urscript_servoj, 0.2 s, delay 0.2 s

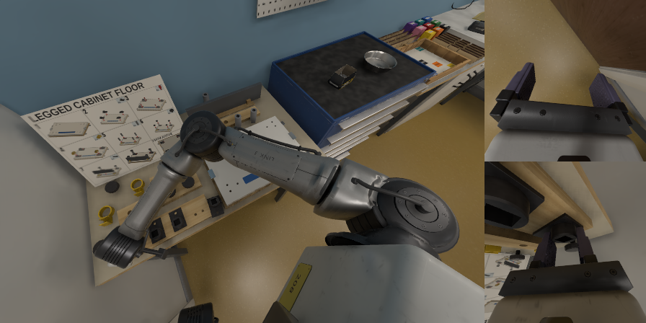R joints 85 -4 -110 88 -122 57 -112, 488 174 884, 37 28 -89, -61 80 -1, 37. L joints 25 -11 138 48 6 9 139, 78 362 393, -31 43 -84, 93 31 -19, 94. Torso joints 337. Base. Head -51 62. Camera 200 -50 1468, 30 -37 -88, -78 -63 0
servoj([1.4798, -0.0656, -1.9242, 1.5303, -2.1330, 0.9950, -1.9487]) # right
rq_move(156) # right
servoj([0.4284, -0.1847, 2.4147, 0.8409, 0.1007, 0.1516, 2.4270]) # left
rq_move(0) # left
set_torso([0.337])
set_base([0.000, 0.000, 0.0000])
set_head([-0.8932, 1.0808])

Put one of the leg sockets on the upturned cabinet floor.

servoj([1.5056, -0.0568, -1.9081, 1.5497, -2.1082, 1.0090, -1.9552]) # right
rq_move(253) # right
set_head([-0.8915, 1.0808])
